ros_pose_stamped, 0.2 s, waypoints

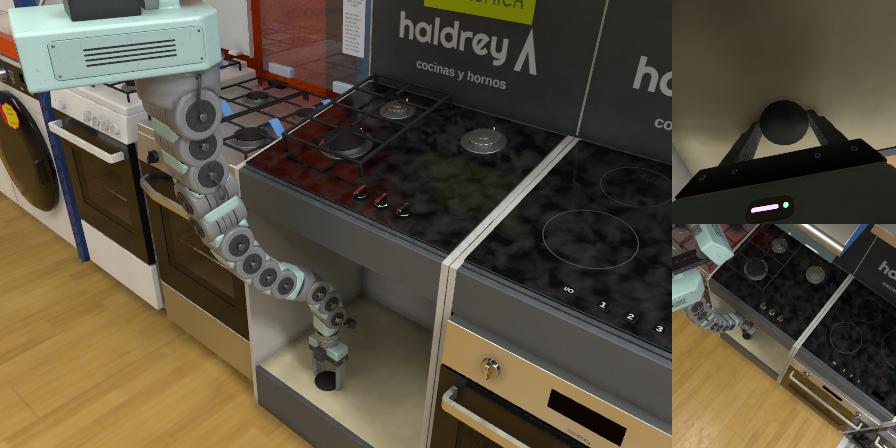R 445 49 170, 0 0 -100, 35 -94 0, 79. Base. Camera -135 -1106 1484, 40 76 -52, 89 -46 1
pose: {position: {x: 0.4451, y: 0.0491, z: 0.1705}, orientation: {x: 0.984, y: 0.178, z: -0.002, w: 0.001}}
gripper: {position: 0.0786}
base: {forward: 0.0000, left: 0.0000, turn_left: 0.000}

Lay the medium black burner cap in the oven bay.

pose: {position: {x: 0.4451, y: 0.0491, z: 0.1905}, orientation: {x: 0.984, y: 0.178, z: 0.000, w: -0.002}}
gripper: {position: 0.0956}
base: {forward: 0.0002, left: -0.0004, turn_left: 0.001}
